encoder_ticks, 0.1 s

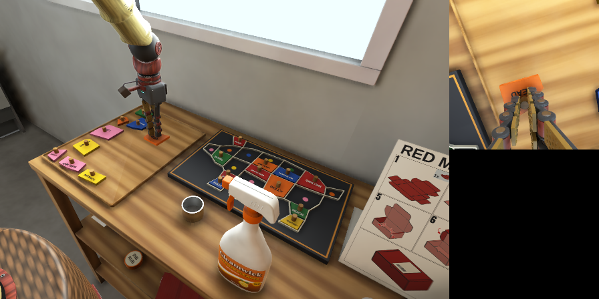R joints -33 28 32 79 1 41 34, 561 342 950, 0 1 -100, 4 100 1, 10. Torso joints 311. Base. Camera 216 -310 1450, 57 54 -63, 72 -69 6
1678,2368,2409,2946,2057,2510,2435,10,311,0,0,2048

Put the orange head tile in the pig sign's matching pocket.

1736,2398,2394,2912,2049,2527,2382,0,311,0,0,2048
